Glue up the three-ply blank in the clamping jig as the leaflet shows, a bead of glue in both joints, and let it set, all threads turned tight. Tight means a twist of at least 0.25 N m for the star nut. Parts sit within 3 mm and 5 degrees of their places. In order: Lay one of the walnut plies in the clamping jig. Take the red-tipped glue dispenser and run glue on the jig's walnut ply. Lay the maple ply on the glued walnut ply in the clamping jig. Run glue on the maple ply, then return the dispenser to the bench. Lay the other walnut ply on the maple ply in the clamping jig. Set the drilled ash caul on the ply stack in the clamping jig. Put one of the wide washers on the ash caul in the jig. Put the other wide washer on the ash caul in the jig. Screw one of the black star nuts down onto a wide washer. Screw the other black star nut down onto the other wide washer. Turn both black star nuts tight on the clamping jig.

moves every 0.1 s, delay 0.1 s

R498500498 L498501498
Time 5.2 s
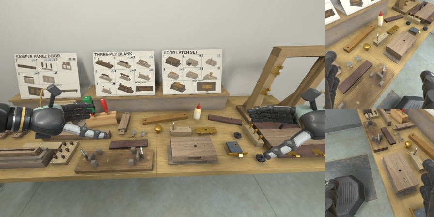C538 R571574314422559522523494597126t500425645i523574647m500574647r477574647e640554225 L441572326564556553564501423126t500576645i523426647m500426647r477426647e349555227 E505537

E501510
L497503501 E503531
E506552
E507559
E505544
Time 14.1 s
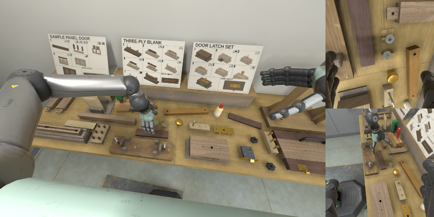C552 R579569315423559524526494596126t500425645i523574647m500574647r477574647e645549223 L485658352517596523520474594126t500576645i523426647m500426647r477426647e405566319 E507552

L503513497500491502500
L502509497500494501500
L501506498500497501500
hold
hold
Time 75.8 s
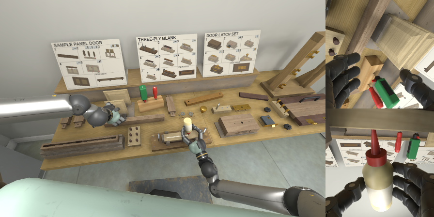C552 R538665341467490594406515468038t500471645i523526646m500526646r477525646e607622250 L435648356497577563447445564062t500541645i523462647m500461647r477461647e369562288 E507552

R518501500502500494500
R516501501503501494500
R509501501
R503501500
R500500499500500500500
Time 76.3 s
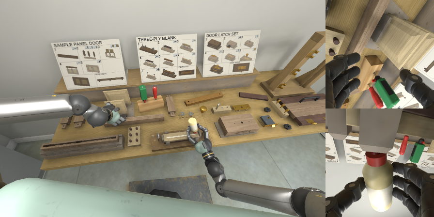C552 R545665342467489594408524470038t500471645i523526646m500526646r477525646e610619250 L435648356497577563447445564062t500541645i523462647m500461647r477461647e369562288 E507552

hold
hold
R500490499
R502479499500500501500
R509476498497500506500
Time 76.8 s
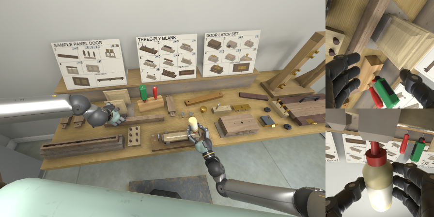C552 R545662342467489594408524470038t500471645i523526646m500526646r477525646e612618249 L435648356497577563447445564062t500541645i523462647m500461647r477461647e369562288 E507552

R518477496493501512500e526476496
R529479495487502522500e530472491
R536482494483503531500e532469485
R537486493481505536500e529470482
R536487493482507538500e525471483
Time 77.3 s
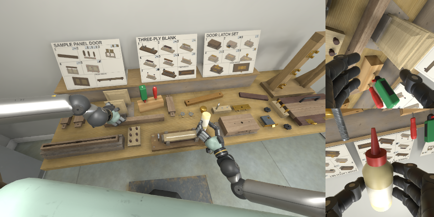C552 R559650340472499596406480473038t500471645i523526646m500526646r477525646e625606245 L435648356497577563447445564062t500541645i523462647m500461647r477461647e369562288 E507552

R533491493483508538500
R533493494484510539500
R533496494486512539500
R534497494487513538500
R536500494488513537500
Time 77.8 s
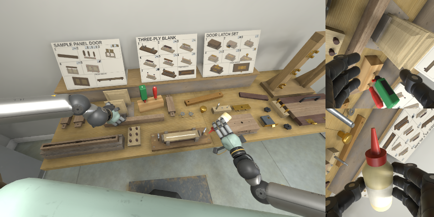C552 R577646337485514598444417503038t500471645i523525646m500526646r477525646e636593236 L435647356497577563447445564062t500541645i523462647m500461647r477461647e369562288 E507552

R535501494491513534500
R530503495494512527500
R523503496496509518500
R513502497498504509500
hold
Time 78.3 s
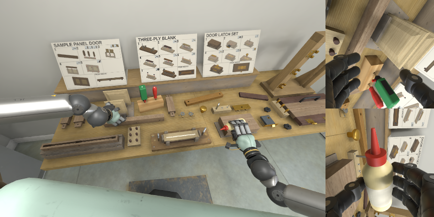C552 R593647335496523597492403522038t500471645i523525646m500526646r477525646e640584230 L435647356497577563447445564062t500541645i523462647m500461647r477461647e369562288 E507552

R500500499
hold
R500500499
B502495504
B505487510
B509478518
B514469525
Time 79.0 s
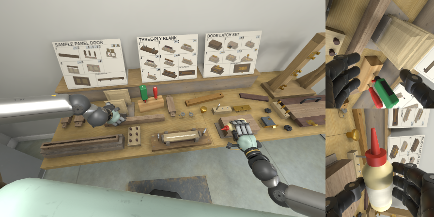C552 R594647335495523597493403522038t500471645i523525646m500526646r477525646e642583230 L435648356497577563447445564062t500541645i523462647m500461647r477461647e370562288 E507552

R504502500500500501500 B517462530
B521454536
B523449541
B526444547
R501501499 B528441549
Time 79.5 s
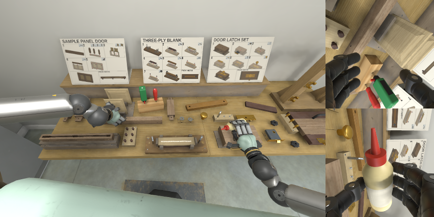C552 R594647335495523597493403522038t500471645i523525646m500526646r477525646e641583230 L435647357497577563447445564062t500541645i523462647m500461647r477461647e369562289 E507552

B528440549
B528439550
R499500499 B529439551
Rt500531488i500482494r500483494 B529440549
B526443546
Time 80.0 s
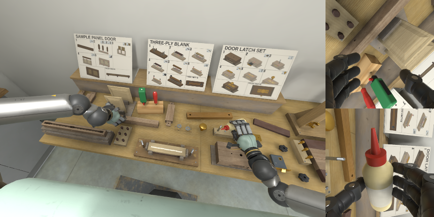C552 R594647335495523597493403522038t500471645i523525646m500526646r477525646e640583230 L434647356497577563447445564062t500541645i523462647m500461647r477461647e369562288 E507552

B524448543
B521455537
B518460533
B514468526
B510477519
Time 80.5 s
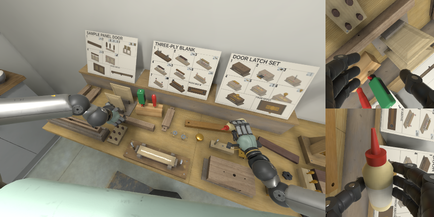C552 R593648335495523597494403522038t500471645i523525646m500526646r477525646e639583230 L434647356496577563447445564062t500541645i523462647m500461647r477461647e367562287 E507552

B506485512
hold
hold
hold
hold
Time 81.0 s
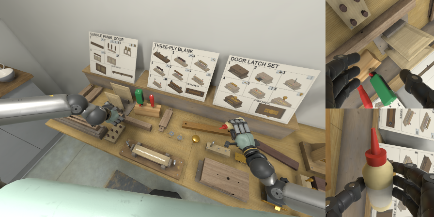C552 R589647339495522597494403522038t500471645i523525646m500526646r477525646e634584237 L430646360496577564447444564062t500541645i523462647m500461647r477461647e362562292 E507552

L500504502
hold
hold
hold
hold
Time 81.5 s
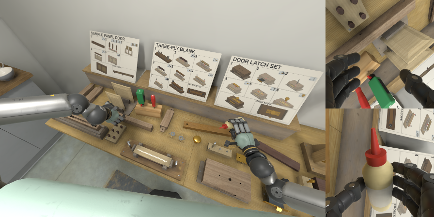C552 R591647338495523597494403522038t500471645i523525646m500526646r477525646e636584235 L431647360497577564447445564062t500541645i523462647m500461647r477461647e364562291 E507552

hold
R508507502499503509500 L497504502
R520514501499507520500
R527520500498511530500
R529523500498513537500
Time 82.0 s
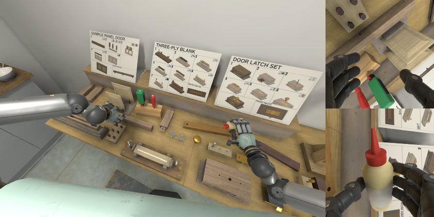C552 R595650339497523597509403523038t500471645i523525646m500526646r477525646e637584235 L431647360497577563447445564062t500541645i523462647m500461647r477461647e365562291 E507552

R529524500499515541500
R528526501500516544500
R528528501501517545500
R528530500501517544500e496509498
R529533500502516542500e494512500
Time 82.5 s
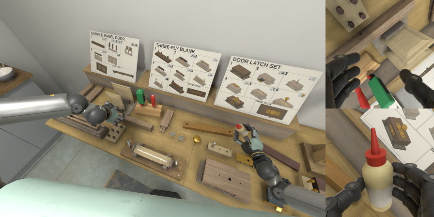C552 R611663339504525597579439512038t500471645i523525646m500526646r477525646e634589234 L431647360497577564447445564062t500541645i523462647m500461647r477461647e365562291 E507552

R529535500502515539500
R525531500502512530500
R518523500502508519500
R509514500501504510500
hold
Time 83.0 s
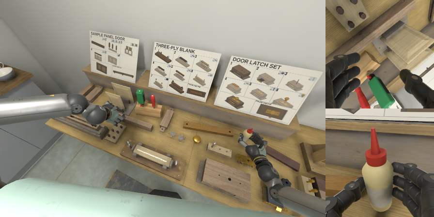C552 R625679338511525596599497490038t500471645i523525646m500526646r477525646e629598235 L431647360497577564447445564062t500541645i523462647m500461647r477461647e364562291 E507552

R499501501499501500500
hold
hold
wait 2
R499501502
R499501503
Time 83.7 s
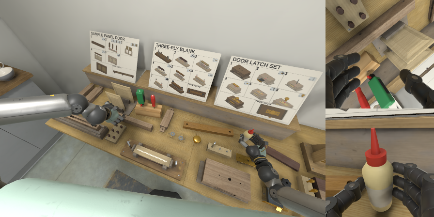C552 R626680338511526596599500488038t500471645i523525646m500526646r477525646e629599235 L431647360497577564447445564062t500541645i523462647m500461647r477461647e364562291 E507552

R499501503
hold
hold
hold
R499502502499500500500
R499504503498500500500
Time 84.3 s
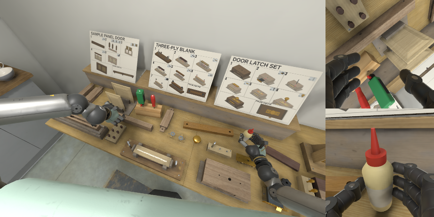C552 R626681339511526596599500488038t500471645i523525646m500526646r477525646e629599235 L431647360497577564447445564062t500541645i523462647m500461647r477461647e364562291 E507552

R499505503497500499500
R499506502
R500505501498500500500
R499505501
R499505502
